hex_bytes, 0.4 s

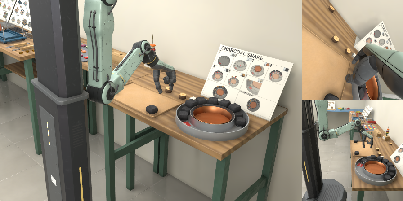R 94 740 1697, 18 96 -20, 78 -1 62, 30, tips 19 22 149, 19 90 150, 8 52 88, -13 48 79. Base. Camera 836, 1 43 90, 100 -3 0

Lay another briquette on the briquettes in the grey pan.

C125F96DD80F91286ABD1800800800800800800800800800800800800800800800
